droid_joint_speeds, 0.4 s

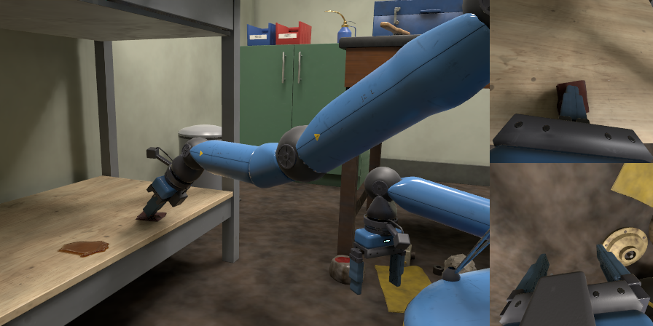R joints -41 18 84 0 -103 41, 432 90 157, 0 0 -100, 0 -100 0, 94. L joints 20 49 40 -18 -48 -154, 777 526 268, 54 44 -72, 63 -78 0, 0. Torso joints 16. Camera -259 666 590, 92 -35 -19, -36 -93 1

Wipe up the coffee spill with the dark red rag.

[0.00, 0.00, 0.00, 0.00, 0.00, 0.00, 0.00, 0.19, -0.12, 0.30, 0.15, -0.28, -0.14, 0.98, 0.000]
